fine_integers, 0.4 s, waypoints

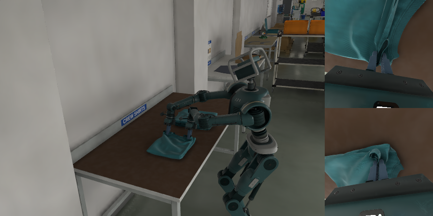R 589 -213 845, 17 18 -97, -41 -88 -24, 4. L 427 -127 845, 16 14 -98, -41 -89 -20, 13. Base. Camera 546 1745 1829, 4 -93 -37, -100 -2 -5
58850,-21263,84473,-28478,6504,-1874,441,42707,-12731,84489,-28900,6462,-1892,1322,0,0,0

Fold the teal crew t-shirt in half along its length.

58595,-21653,84294,-29455,6779,-1690,2568,42519,-13136,84367,-29672,6706,-1756,2598,7,-8,0
